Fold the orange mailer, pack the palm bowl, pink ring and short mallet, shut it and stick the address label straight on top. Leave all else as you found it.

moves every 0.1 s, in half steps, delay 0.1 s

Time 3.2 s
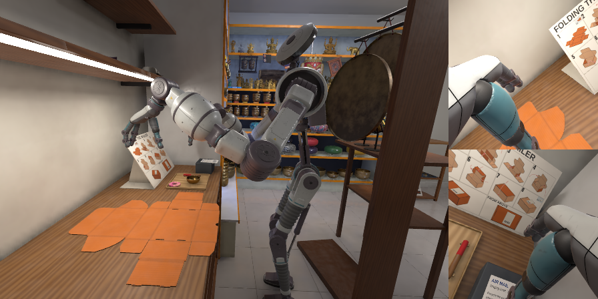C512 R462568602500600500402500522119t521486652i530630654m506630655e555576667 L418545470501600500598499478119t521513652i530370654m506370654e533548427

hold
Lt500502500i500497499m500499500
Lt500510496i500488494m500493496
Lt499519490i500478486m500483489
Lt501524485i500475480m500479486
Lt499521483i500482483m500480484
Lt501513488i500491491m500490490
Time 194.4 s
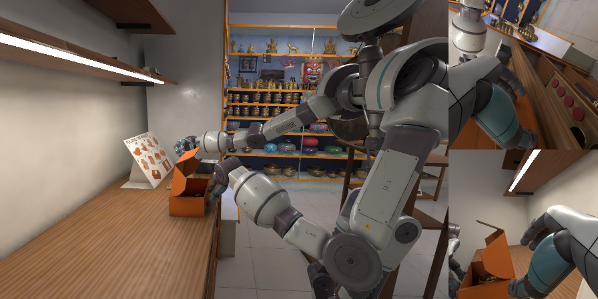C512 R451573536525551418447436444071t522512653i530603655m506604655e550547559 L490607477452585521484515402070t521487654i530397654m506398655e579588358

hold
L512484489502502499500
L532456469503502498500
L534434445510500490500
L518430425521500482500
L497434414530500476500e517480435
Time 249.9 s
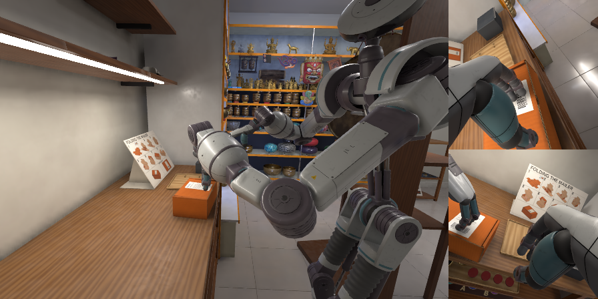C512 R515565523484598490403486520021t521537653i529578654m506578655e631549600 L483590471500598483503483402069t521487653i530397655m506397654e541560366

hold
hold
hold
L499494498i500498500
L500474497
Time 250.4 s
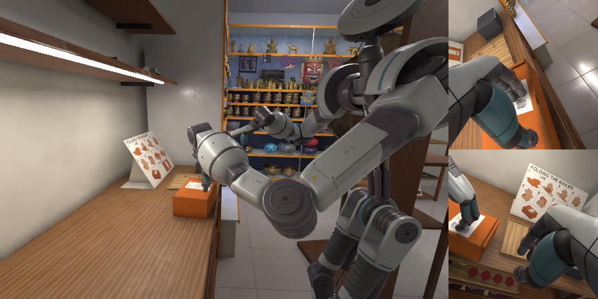C512 R515565523484598490403486520021t521537653i529578654m506578655e631549600 L483590471501599483503483401068t521487653i530398655m506398654e541560366

L501462494
L503466490
L503482490i500501500
hold
hold
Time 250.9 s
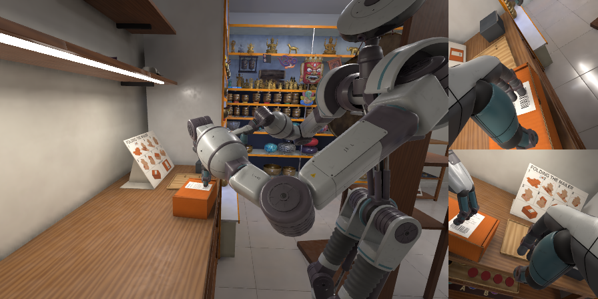C512 R515565523484598490403486520021t521537653i529578654m506578655e631549600 L484583469500598483503483402070t521487653i530397655m506397654e540558365

hold
hold
hold
R504500499
hold
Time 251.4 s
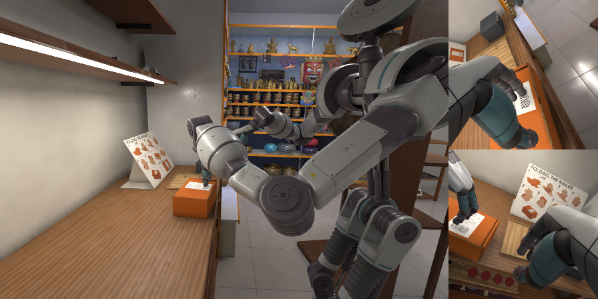C512 R515565523484598490403486520021t521537653i529578654m506578655e631549600 L484584470501598482503482402069t521487653i530397655m506397654e540558365

hold
R500500500
hold
L500498497
L504482475
L509462444
L512454417
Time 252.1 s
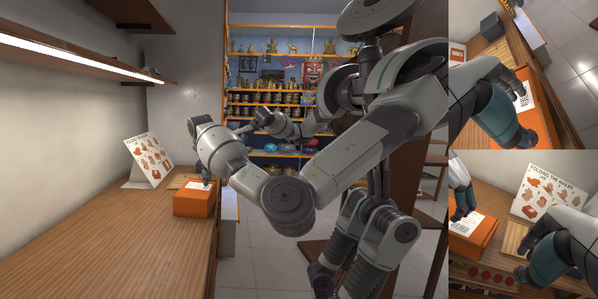C512 R515565524484598489403486520021t521537653i529578654m506578655e631549600 L484580465500598482503482402069t521487653i530397655m506397654e540557361

L515460405
L517468401
L517470401
L517470401
L517470404
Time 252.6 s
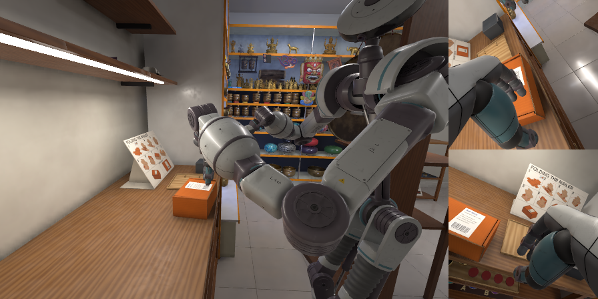C512 R515565523484598489403486520021t521537653i529578654m506578655e631549600 L489570440500599483503483402069t521487653i530398655m506397654e547553340

R500500500 L511480433
L506492471
L500500497
hold
hold
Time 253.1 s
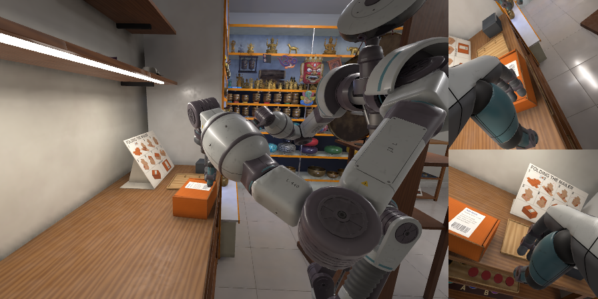C512 R515565523484598490403486520021t521537653i529578654m506578655e631549600 L490568431501598483503483402069t521487653i530398655m506397654e550552334

hold
hold
L500500497
hold
L500500500
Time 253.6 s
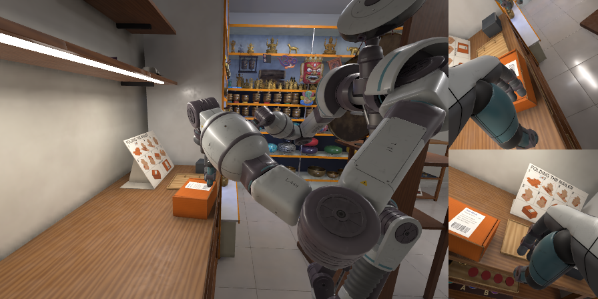C512 R515565523484598490403486520021t521537653i529578654m506578655e631549600 L490568431501598483503483402069t521487653i530398655m506397654e550551334

hold
hold
hold
hold
hold
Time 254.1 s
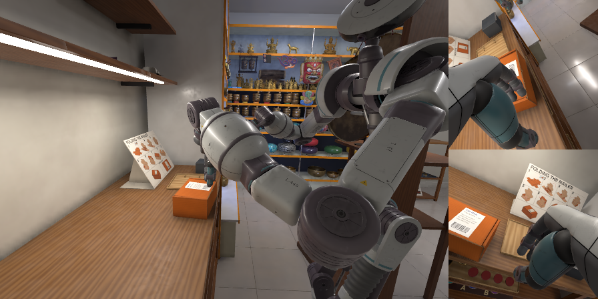C512 R515565523484598490403486520021t521537653i529578654m506578655e631549600 L490568431501598483503483402069t521487653i530398655m506397654e550551334

hold
hold
hold
hold
hold
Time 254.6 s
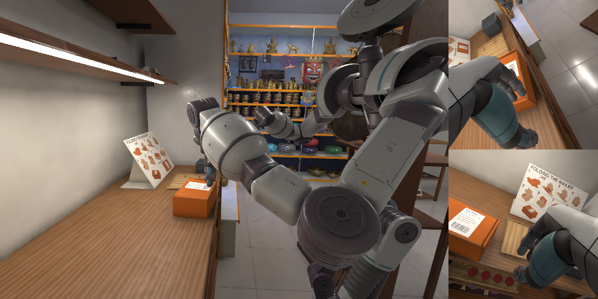C512 R515565523484598490403486520021t521537653i529578654m506578655e631549600 L490568431501598483503483402069t521487653i530398655m506397654e550551334

done
